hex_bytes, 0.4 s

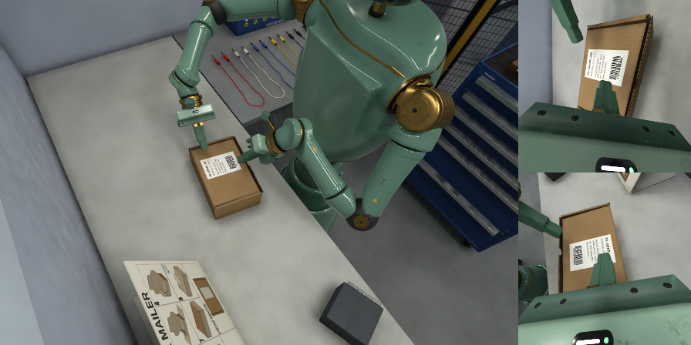R -94 812 606, 30 67 -68, -91 -1 -41, 0. L 26 813 564, -68 74 5, 72 64 28, 0. Base. Camera 945, 8 84 54, 100 -10 0

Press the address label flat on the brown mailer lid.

66574645280F7FC8095044357056317FC8047FF520800800800
